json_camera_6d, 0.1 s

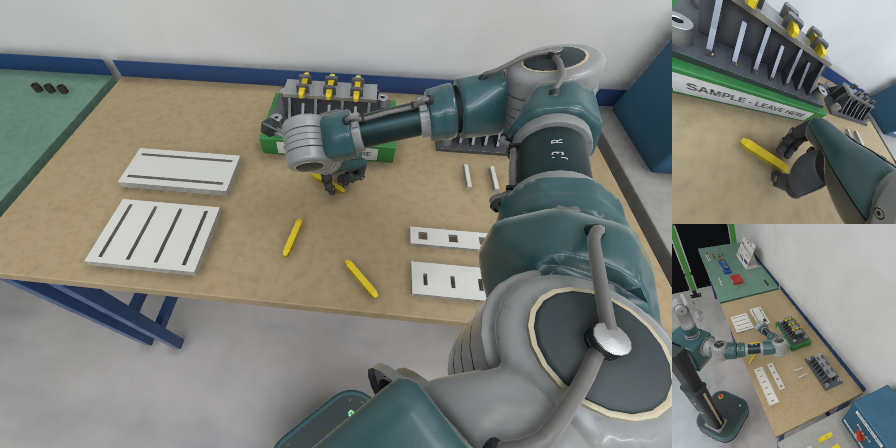R 4 -88 690, 0 57 82, 59 -66 46, 24, tips 15 27 124, 23 67 125, 6 67 125, -10 40 66, -21 39 60. Base. Head -35 56. Camera 543, 0 -56 -83
{"arm": {"position": [0.004, -0.088, 0.690], "rotation": [-0.809, -0.485, 0.333, 0.588, -0.664, 0.461], "gripper": 0.024, "thumb": [0.015, 0.027, 0.124], "index": [0.023, 0.067, 0.125], "middle": [0.006, 0.067, 0.125], "ring": [-0.010, 0.040, 0.066], "little": [-0.021, 0.039, 0.060]}, "base": [0.000, 0.000, 0.000], "head": [-0.610, 0.977]}

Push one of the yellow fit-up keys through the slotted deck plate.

{"arm": {"position": [0.004, -0.087, 0.692], "rotation": [-0.809, -0.485, 0.333, 0.588, -0.664, 0.461], "gripper": 0.025, "thumb": [0.015, 0.028, 0.124], "index": [0.023, 0.067, 0.125], "middle": [0.006, 0.067, 0.125], "ring": [-0.010, 0.040, 0.066], "little": [-0.020, 0.039, 0.060]}, "base": [0.000, 0.000, 0.000], "head": [-0.609, 0.977]}
